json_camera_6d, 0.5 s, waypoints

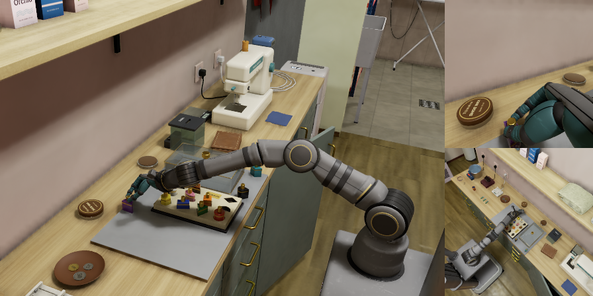R -275 145 1330, -72 69 8, -35 -47 81, 3, tips 13 27 105, 13 50 106, 6 36 62. Base. Camera 845, 6 -87 -48
{"arm": {"position": [-0.275, 0.145, 1.330], "rotation": [-0.595, -0.554, -0.582, -0.353, -0.470, 0.809], "gripper": 0.003, "thumb": [0.013, 0.027, 0.105], "index": [0.013, 0.050, 0.106], "middle": [0.006, 0.036, 0.062]}, "base": [0.000, 0.000, 0.000]}

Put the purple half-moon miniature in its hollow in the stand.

{"arm": {"position": [-0.272, 0.135, 1.325], "rotation": [-0.593, -0.551, -0.587, -0.361, -0.469, 0.806], "gripper": 0.000, "thumb": [0.013, 0.035, 0.102], "index": [0.015, 0.041, 0.103], "middle": [0.006, 0.036, 0.058]}, "base": [0.000, 0.000, 0.000]}
